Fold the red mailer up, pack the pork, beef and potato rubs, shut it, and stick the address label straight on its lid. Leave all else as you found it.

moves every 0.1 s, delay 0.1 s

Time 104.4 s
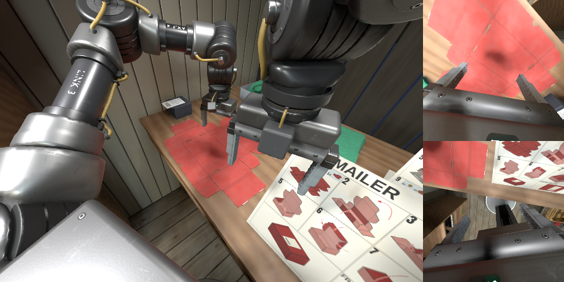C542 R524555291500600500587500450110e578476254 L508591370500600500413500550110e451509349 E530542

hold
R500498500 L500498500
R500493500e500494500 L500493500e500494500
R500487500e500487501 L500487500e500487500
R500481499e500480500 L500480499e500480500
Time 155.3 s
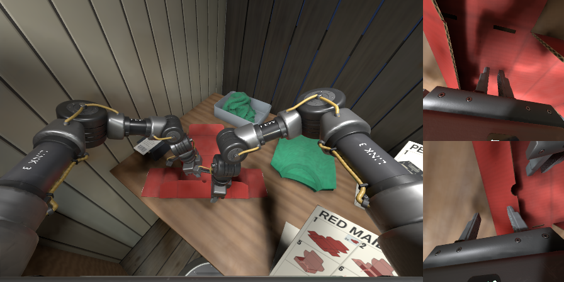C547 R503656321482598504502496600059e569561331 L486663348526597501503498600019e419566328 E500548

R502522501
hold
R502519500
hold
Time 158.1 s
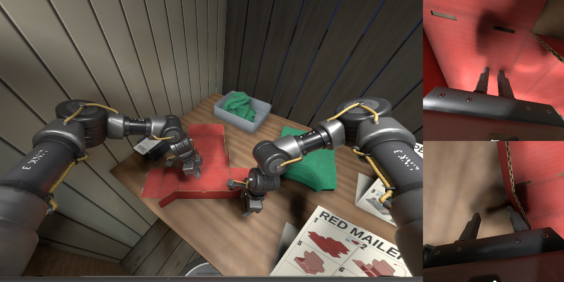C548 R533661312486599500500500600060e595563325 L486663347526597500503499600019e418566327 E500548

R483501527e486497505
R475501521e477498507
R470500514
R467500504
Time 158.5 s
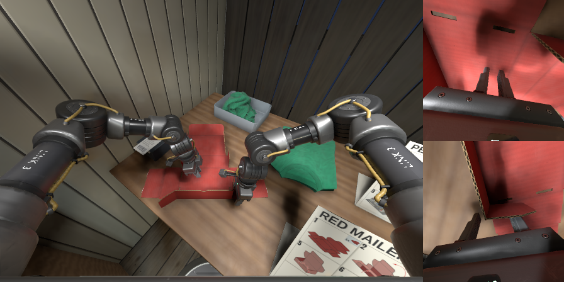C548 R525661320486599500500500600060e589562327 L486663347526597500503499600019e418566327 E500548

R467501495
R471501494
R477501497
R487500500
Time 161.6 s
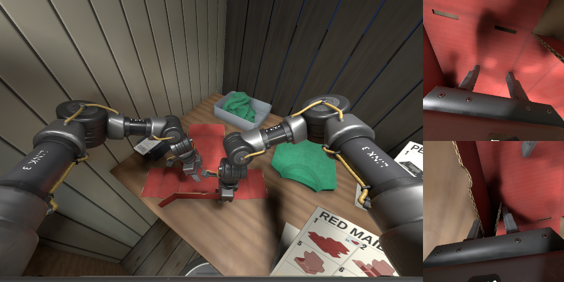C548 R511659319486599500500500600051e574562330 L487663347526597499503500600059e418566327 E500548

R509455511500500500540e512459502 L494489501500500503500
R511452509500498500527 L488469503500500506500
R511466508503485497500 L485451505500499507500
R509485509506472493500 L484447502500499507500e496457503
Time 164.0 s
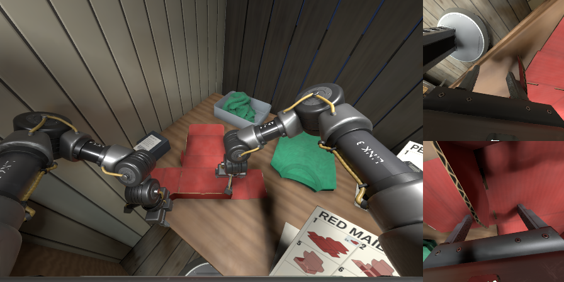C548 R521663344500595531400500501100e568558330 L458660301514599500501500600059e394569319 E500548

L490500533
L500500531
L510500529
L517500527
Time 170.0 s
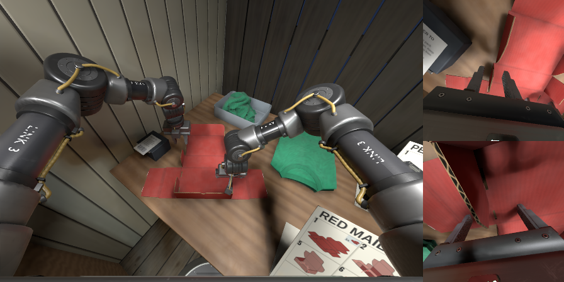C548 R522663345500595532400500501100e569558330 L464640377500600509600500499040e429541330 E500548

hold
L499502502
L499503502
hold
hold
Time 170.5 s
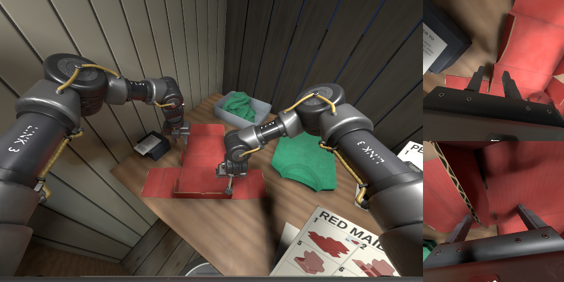C548 R522663344500595532400500501100e569558330 L464640377500600509600500499040e428542330 E500548

hold
L501507504499500500460
L501514505
L501522504
L500525503
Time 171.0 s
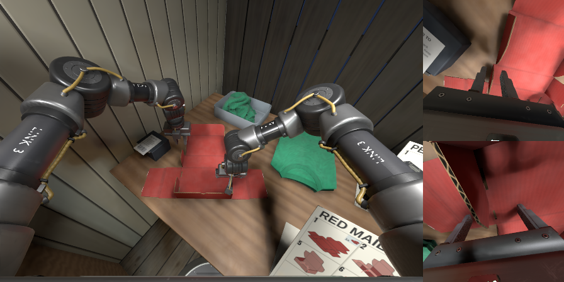C548 R522663345500595532400500501100e569558331 L464643378500600509600500499023e430544330 E500548

L500523502e501521502
L500517501501501500500e497517499
L499506496504500500500
L499495491508500500500
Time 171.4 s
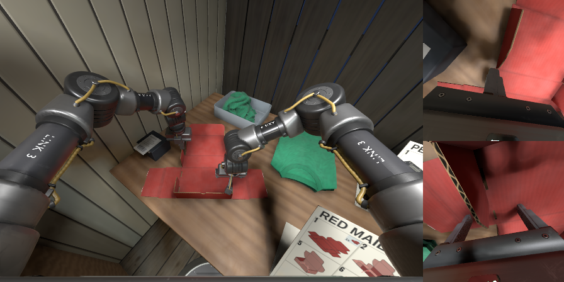C548 R522662344500595532400500501100e569557330 L464651378500600509600500498000e431551330 E500548

L500488486511500499500
L500486482513500499500
L500487477514500500500
L500489473515500500500
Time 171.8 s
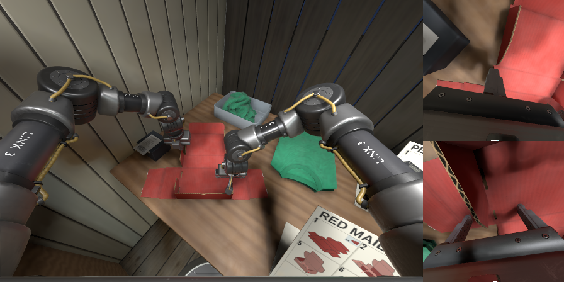C548 R522663344500595531400500500100e569557330 L464647373500597525600500499000e420547329 E500548

L500493471514501500500
L499499470512501500500
R502510501 L499505471511500500500
L499509472510500500500
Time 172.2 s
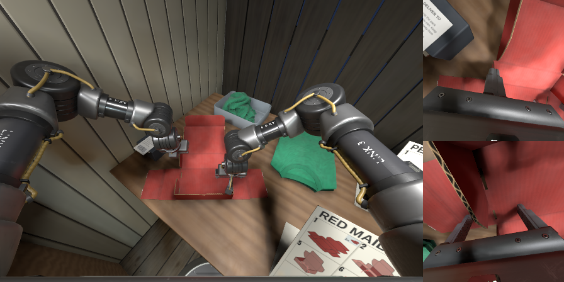C548 R522663344500595531400500499099e569557331 L464641362501588547600500498000e414544328 E500548

L499513473508500500500e514512504
L499516477507500501500e521515505
L499519482505500501500e521518504
L499520488503500501500e517519503
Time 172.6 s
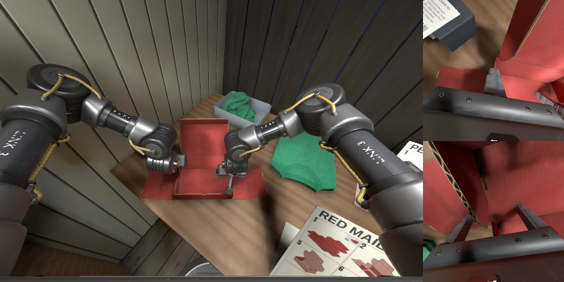C547 R522663345500595531400500500100e569558331 L464642352501579561600499499000e419547330 E500548

L498520496e509516502
L498519502e502514500
Le499510500
hold
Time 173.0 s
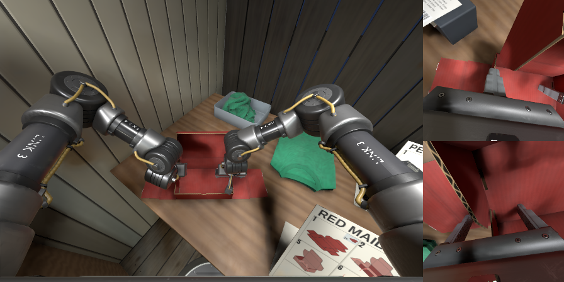C547 R522663346500595531400500501100e568558332 L464644347502577564600500498000e424550331 E500548

L498511509
hold
hold
hold
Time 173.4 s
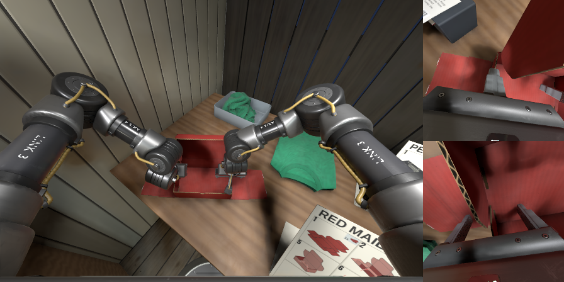C547 R522663345500595531400500501100e569558332 L464646347501577563600500498000e424551331 E500548

R501503500500501499460 L498511508
R500498498500502500460 L498512508
R499497500500502500460
R499498501500501500460
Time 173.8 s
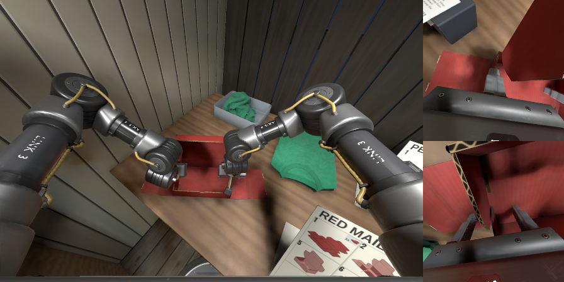C548 R522662343500595531400499503073e569557330 L464646347501577563600500498000e423551330 E500548

R500500501500500499460
R500501502500499499460
R500502503500500500462
R500502502
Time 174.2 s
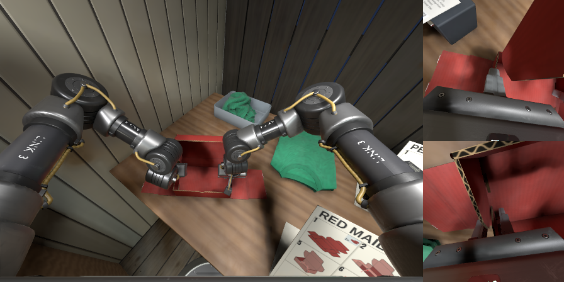C548 R522661343501595531400500503017e568557331 L464646347501577564600500498000e423551330 E500548

hold
hold
hold
R499506501 L503495490497501500500
R499510501 L509481480495501500500
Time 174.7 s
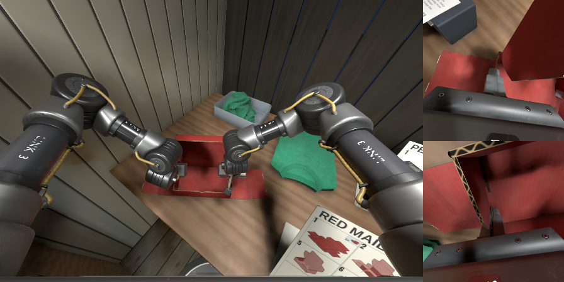C548 R522662343501595531400500504003e568557331 L464646347501577564600500498000e423551330 E500548

R499511501 L525478484495501501500e543467501
L539485494496500501500e556468499
L542486506499500501500e547476497
L535480515501500500500e531479495
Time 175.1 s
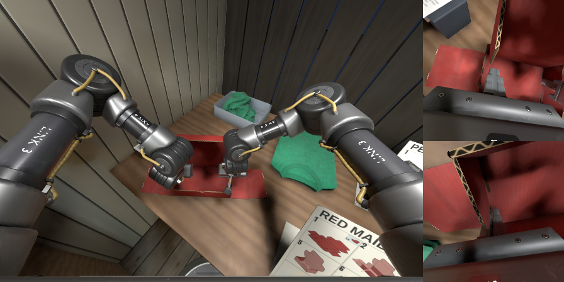C547 R522661344501595531400500504003e569557331 L473639341502581559600500497000e439541331 E500548

L522471524505500500500
L514464534508500500500
L507472541507500500500
L503486545
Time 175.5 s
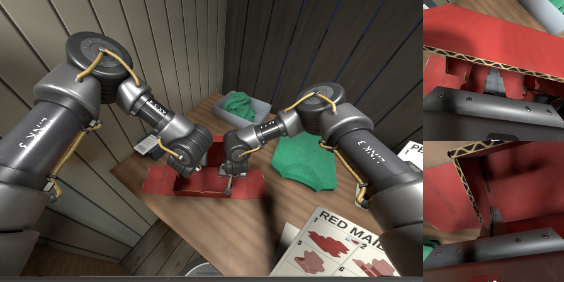C548 R522661343501595531400500504003e568557331 L485627349502577564600500497000e447531328 E500548

L500497545497500500500
L500501545492500500500
L500509545488500500500
L501518544485500500500
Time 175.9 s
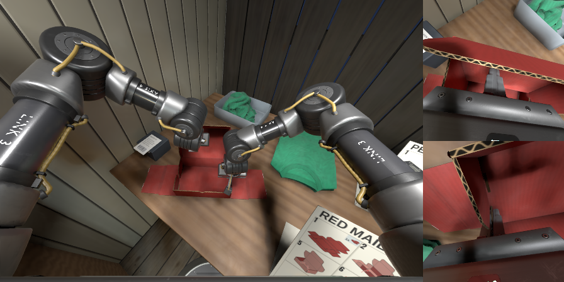C548 R522661343501595531400500504003e568557331 L486623369501579561600501497000e436532329 E500548

L501527541485500500500
L501533537486500500500
L500540529487500500500
L500544520488500500500
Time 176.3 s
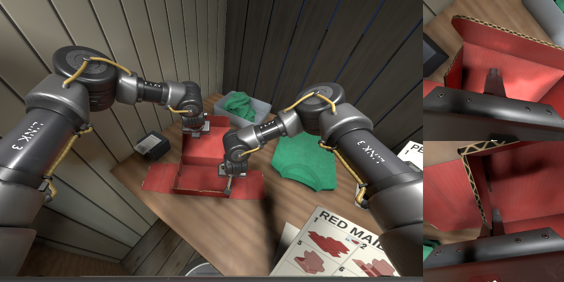C548 R522661343501595531400500504003e568557331 L486632383501590545600501497000e438540330 E500548

L500544510489500500500
L500542502491500500500
L500536497494500500500
L499529495497500500500
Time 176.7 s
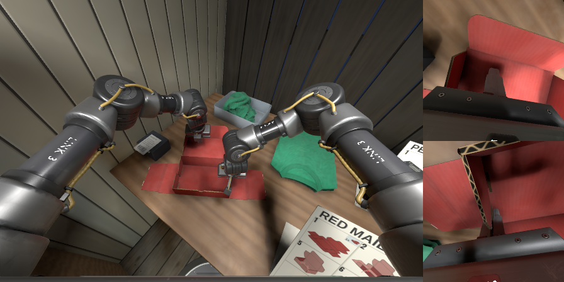C548 R522661343501595531400500504003e568557331 L486652387501596528600500497000e447557330 E500548

L499519496
L499512498499500500500
hold
hold
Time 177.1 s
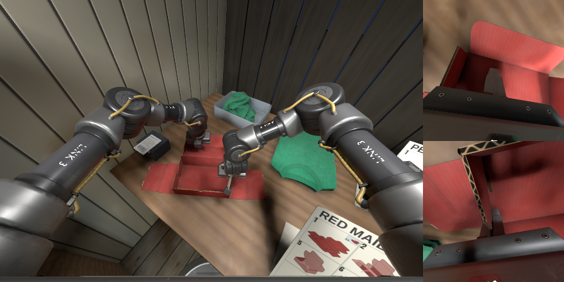C548 R522661343501595531400500504003e568557331 L486657385501596527600500497000e448560330 E500548

hold
L500505499499500500520
hold
hold
hold
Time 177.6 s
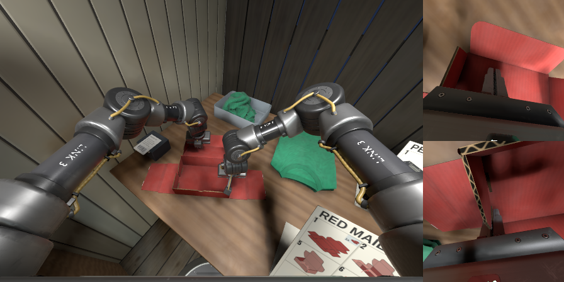C548 R522661343501595531400500504003e568557331 L486657385501596527600500497010e447560330 E500548

hold
hold
L501495499500501500500
L503475497501502500500
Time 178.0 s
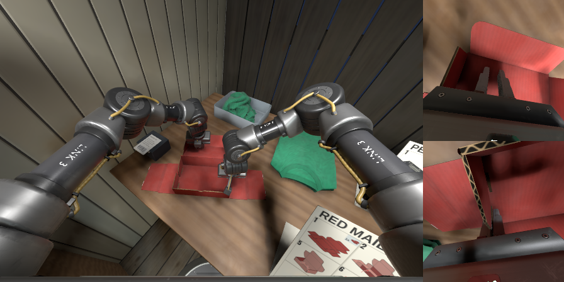C548 R522661343501595531400500504003e568557331 L486657384501596527600500496020e447559330 E500548

L503458496503503500500
L503452491503503499500
R500510501 L501460481503502499500e481462500
R499507501 L499472468502500500500
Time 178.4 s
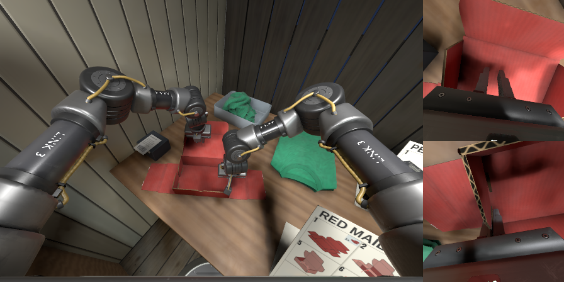C548 R522661343501595531400500504003e568557331 L487640381503595531600500493020e441548331 E500548

R500506500 L496482458501498500500
R500506499 L496484454501498500500
R500506497499498500500 L492489452500498500500
R500506494 L488497448497499500500
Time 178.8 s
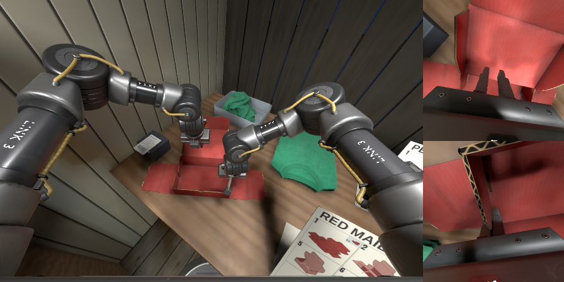C548 R522661343501595531400500504003e568557330 L486631360502594534600500495020e432536329 E500548

R500506491499497500500 L483505449494499501500
R501506490 L480509451493500501500e485500499
R502506490499498500500 L473511461493500501500e478501498
R502506489499498500500 L463512476492500500500e465504495
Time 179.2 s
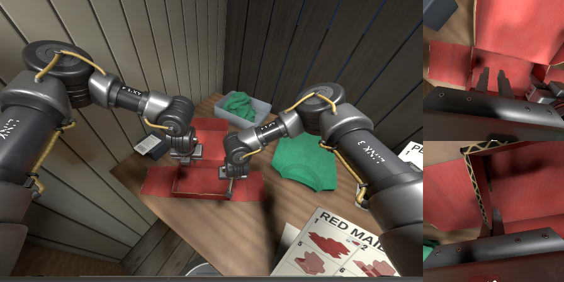C548 R522662340500595532400500501003e569557330 L479633342502596528600500495020e427535328 E500548

R502507491 L453513488491499501500
R501508495 L446513494490500501500
R500509496 L445513495491500500500
R500510496 L448513495491500500500
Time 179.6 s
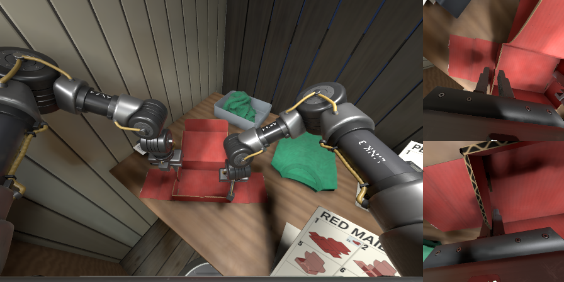C548 R522661338500595532400500500003e569557330 L459637337501599516600500495020e410537325 E500548

R500511496 L451514496492501501500
L454519500494502501500e465509484
L454525502496503501500
L453529504496504500500e468523482
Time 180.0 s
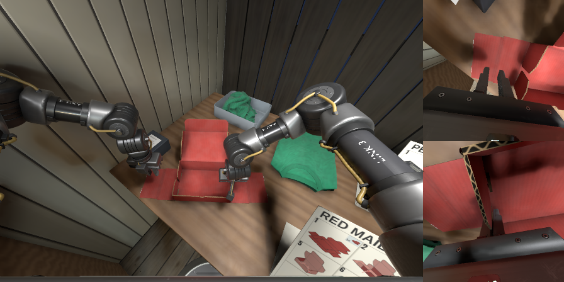C548 R522661338500595532400500500003e569557330 L438645336500600506600500493020e391541318 E500548

L454529504496504500500e469527481
L459527503497503500500
L470520502498503501500
L482512502
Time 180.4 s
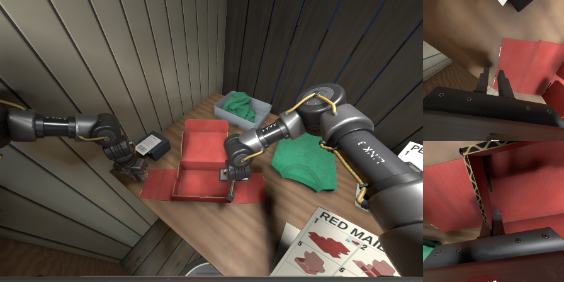C548 R523662338500595532400500500003e569558330 L420657337501600501599499488020e379551311 E500548

L492506502
hold
hold
hold
hold
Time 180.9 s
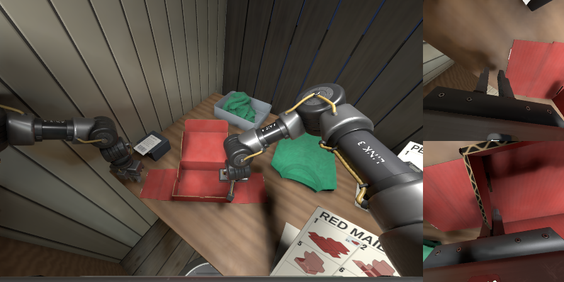C548 R522662338500595532400500500003e569558330 L417659337500600500599500487020e377553309 E500548

hold
L501499500
hold
hold
L500500501
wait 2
L499506501
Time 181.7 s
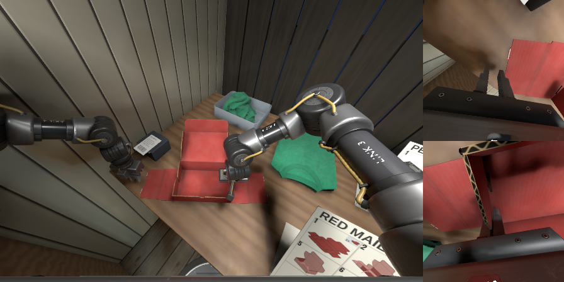C548 R522662338500595532400500500003e569558330 L417659337500600500599500487020e377553309 E500548

L498512502
L499515502
L501513501
L508508500
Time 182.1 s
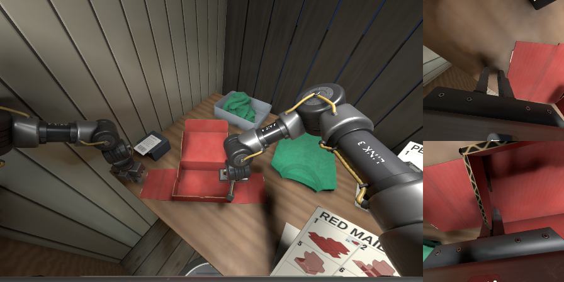C548 R522662338500595532400500500003e569558330 L417663337500600500599500487020e378555310 E500548

L515503500
L513501500
L506500501501499499500
L504498501507500498500
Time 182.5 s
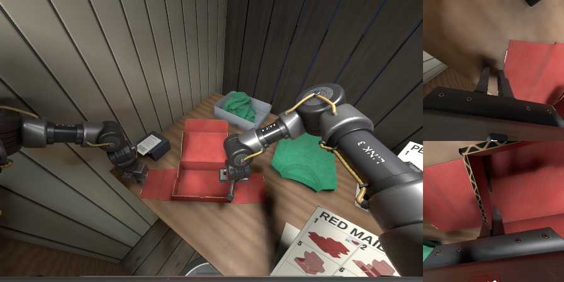C548 R522662338500595532400500500003e569558330 L420664337499600500599501487019e380557311 E500548

L504495501515500497500
L505492501519499496500
L507489500519498494500
R500511497 L510487500515496490500e475501475
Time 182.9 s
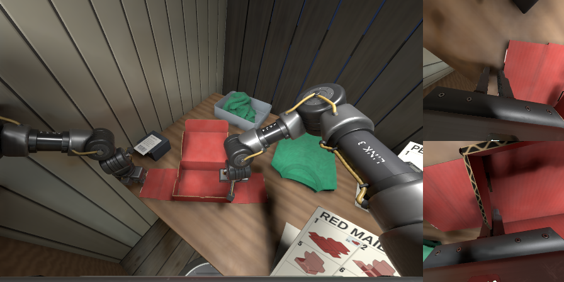C548 R523662338500595532400500500003e570558330 L420662337502598521599500489018e374557306 E500548

L513485500510494486500
L517483500502495483500
L521482500495498483500
L527485500490502486500
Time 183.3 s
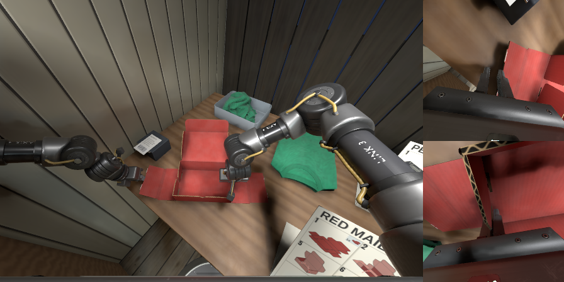C548 R523661339500595532400500500003e570557330 L424655337517593531598483496018e364557296 E500548

R500511497 L533489500487505489500
L531497501487507491500
L523503503489507492500
L512512508491505498500
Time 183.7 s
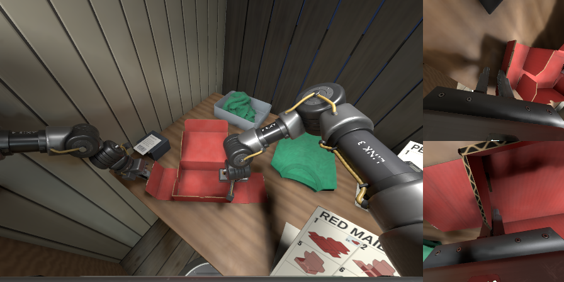C548 R522661338500595532400500500003e569557330 L434652336533594513594468494019e366555299 E500548

L506517514493504505500
L503517516496504510500
L501514513498504511500
L500512511499503510500
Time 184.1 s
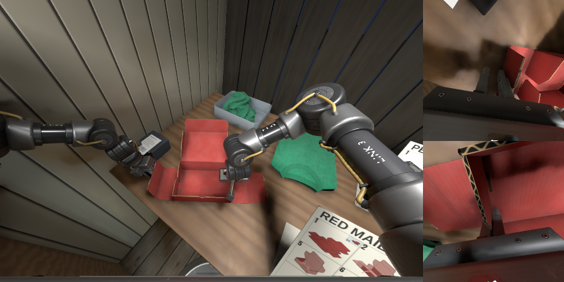C548 R522661338500595532400500500003e569557330 L437658341526596503596474490020e375557307 E500548

L499511510499503509500
L500507507500502506500
L500503504500500503500
hold
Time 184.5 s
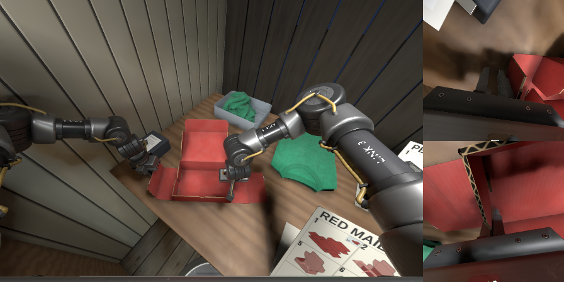C548 R522661338500595532400500500003e569557330 L436661344517599502598484487020e383557314 E500548

hold
hold
L501506501499501507500e520497513
L503511502498501514500e534499520
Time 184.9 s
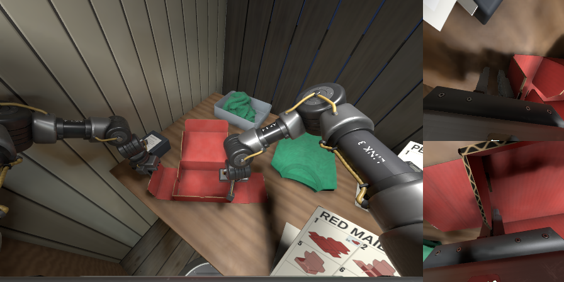C548 R523661338500595532400500500003e569557330 L436661344516599502598485488020e384557314 E500548

L509508502499501513500e536501520
L513504501500500508500
L511502501500500503500
L508500501501501501500
